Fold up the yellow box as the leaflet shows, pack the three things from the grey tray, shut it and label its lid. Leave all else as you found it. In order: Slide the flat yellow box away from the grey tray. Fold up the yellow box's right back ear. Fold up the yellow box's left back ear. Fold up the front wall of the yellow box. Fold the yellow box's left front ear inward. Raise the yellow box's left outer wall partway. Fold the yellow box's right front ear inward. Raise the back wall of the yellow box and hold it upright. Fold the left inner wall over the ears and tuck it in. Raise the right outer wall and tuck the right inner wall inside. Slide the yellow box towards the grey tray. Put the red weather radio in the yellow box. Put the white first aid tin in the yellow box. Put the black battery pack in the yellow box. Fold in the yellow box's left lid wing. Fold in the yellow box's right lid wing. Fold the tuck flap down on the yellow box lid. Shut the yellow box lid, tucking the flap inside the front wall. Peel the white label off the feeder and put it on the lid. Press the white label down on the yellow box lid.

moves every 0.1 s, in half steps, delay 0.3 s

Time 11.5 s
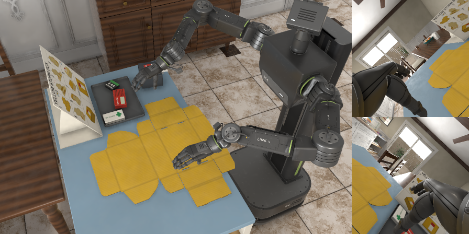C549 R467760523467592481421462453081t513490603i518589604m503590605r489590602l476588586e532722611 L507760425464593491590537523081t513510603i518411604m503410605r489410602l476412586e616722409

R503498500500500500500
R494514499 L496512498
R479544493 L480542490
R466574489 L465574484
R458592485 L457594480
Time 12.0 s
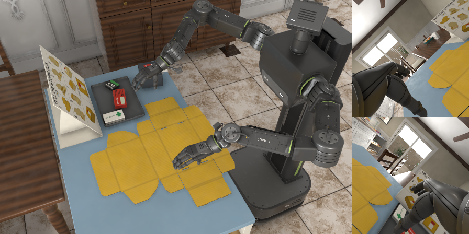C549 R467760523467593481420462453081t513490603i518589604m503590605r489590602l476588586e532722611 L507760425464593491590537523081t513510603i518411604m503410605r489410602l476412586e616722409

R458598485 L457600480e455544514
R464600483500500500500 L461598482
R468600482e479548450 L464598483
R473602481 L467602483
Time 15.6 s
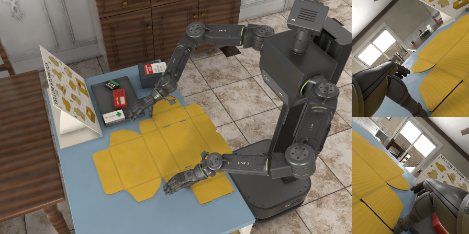C549 R459801517469593481420463453081t513491604i518589604m503590605r489590602l476588586e527744599 L498802424464593491590537523081t512513602i518411604m503410605r489410602l476412586e603745414

Lt508501500
Rt503493497 Lt507501500
B497507499
Lt507500500 B492519498
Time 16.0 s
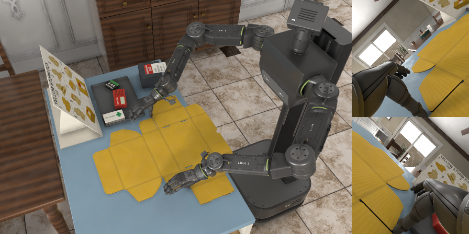C549 R459801517469593481420463453081t513489603i518589604m503590605r489590602l476588586e527744599 L498802424464593490590537523081t512513602i518411604m503410605r489410602l476412586e603745414

Rt504494498 B485534496
B480545495
Rt511496499 B478552495
Rt511499500 L504506495501500502500t497503499 B477554495
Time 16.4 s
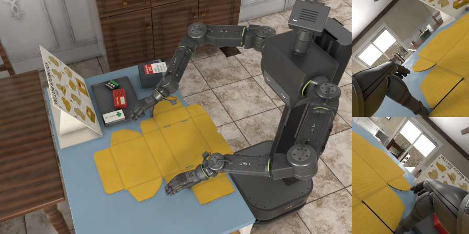C549 R462802516469593481419464453081t508488602i518589604m503590605r489590602l476588586e529744597 L500802422464593490590537523081t517510604i518411604m503410605r489410602l476412586e605745411

Rt510501501 L499506498t496503499 B478552495
Rt509503502 Lt495503499 B481544495
Rt510504502 Lt495504499 B487532496
Rt509504502 Lt495503499 B493517498
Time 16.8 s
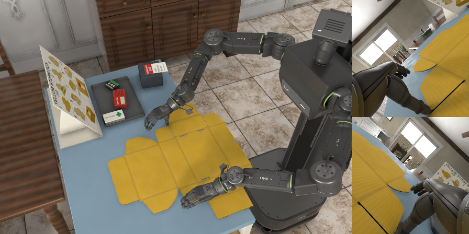C549 R479802501468593482419464454081t511483600i518589604m503590605r489590602l476588586e546745583 L516801407464593492590537522081t520510603i518411604m503410605r489410602l476412586e619745396

Rt508504502 Lt495503499
Rt507505502 Lt496502499
hold
Rt503507502 Lt498500499
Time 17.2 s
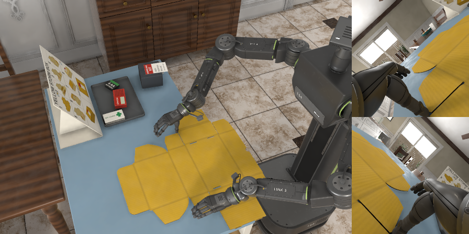C549 R488801493468593483419463455081t514486602i518589604m503590605r489590602l476588586e557745573 L524802399463593493590537521081t516511603i518411604m503410605r489410602l476412586e628745386

Rt502507502
Rt500508502 Lt500499500
Rt501508503 Lt498498501
Rt500509503 Lt498496501
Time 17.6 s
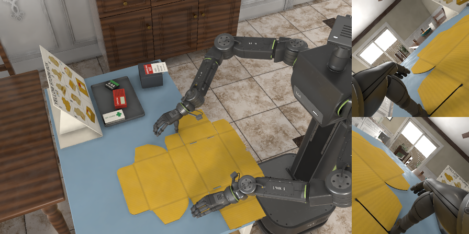C549 R488801494469593482418464455081t517486602i518589604m503590605r489590602l476588586e557744574 L523802400464593492590537521081t513513602i518411604m503410605r489410602l476412586e628745386

Rt499509503 Lt500495501
Rt499510503
Rt498510503 L499506498t500494502
Rt498510503 Lt500494502
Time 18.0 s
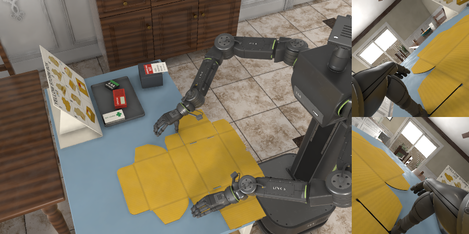C549 R488801494469593482418464455081t516486602i518589604m503590605r489590602l476588586e557744573 L524802400464593492590537521081t513512602i518411604m503410605r489410602l476412586e629745386

R500500500500500500500t498511503 L500500500500500500500t500493502
hold
Rt498509502 Lt500493501
Rt498504501
Rt499502500 L501500502t501497500
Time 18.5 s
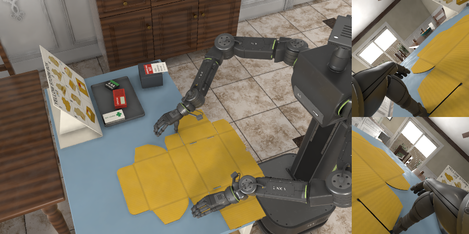C549 R488801494469594483418465455081t514492604i518589604m503590605r489590602l476588586e557744573 L524802400464593492591536521081t513508604i518411604m503410605r489410602l476412586e629745386

Rt499499500 Lt501500500
Rt499498499 Lt501503499
Rt499497499
Rt499495499
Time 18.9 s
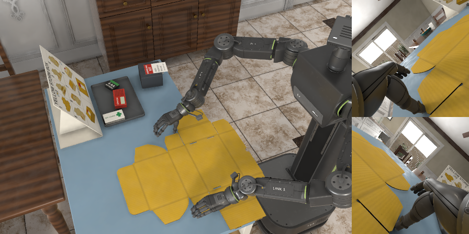C549 R488801494469593483418465455081t513496605i518589604m503590605r489590602l476588586e557744574 L523802399464593492591537521080t513503604i518411604m503410605r489410602l476412586e629745386

Rt499494498
R499498506498494501500t500505500i500495501m500495500r500495500l500497502 L505486506500502500500
R495492514495484506500t500511500i500490501m500489500r500489500l500492504 L509456518500504497500t502502499
R493488518492472509500t500511501i500487501m500488500r500488500l500491504 L515438542498508494500t501502500
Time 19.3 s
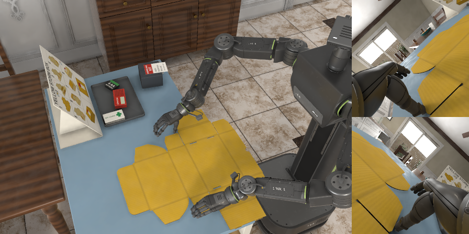C549 R488801494469593482418464455081t512494605i518589604m503590605r489590602l476588586e557744574 L523802400464593492591537521081t513505603i518411604m503410605r489410602l476412586e629745386

R498490517489462511500i500488500m500488500r500488500l501491504 L525444574500514490500t500503500
R503494510487458510500i500491500m500490500r500490500l501492502 L532464604500516487500t499503501e485464507
R508498507486456508500t500502498i500496500m500495500r500495500l500493502 L536480619502518486500t499503500e477472510
R508498504488456507500t500499500m500499500r500497500 L537488623501518484500e469478516
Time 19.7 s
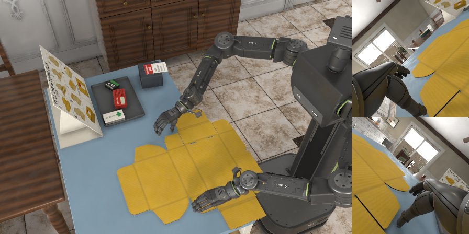C549 R487800495468592477424461448062t512503607i518577606m503578605r490579602l476580590e558744576 L525795404466594493592535518081t514507603i518411604m503410605r489410602l476412586e630742385

R510498503488456507500t501510500i500493500m500496500 L537494623501520484500e469482522
R510498503489456509500t500502500i500498500m500498500 L538498625501520484500e461482528
R511500501487456510500r500499500 L538502625501518484500
R511500501487456510500t500499499 L537506623502516483500
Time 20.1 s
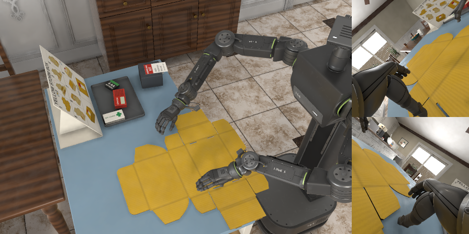C549 R488800496472588462442453434054t512505605i518571606m503572605r490571602l477572592e559743579 L530792423473596496596528509081t513510603i518411604m503410605r489410602l476412586e627736386

R511500501488456507500 L537512623502516483500
R510500500488456507500i500501500 L537526616502516483500
R510500500489456509500 L534546606501512484500e447518549
R510500500491462507500 L528556582
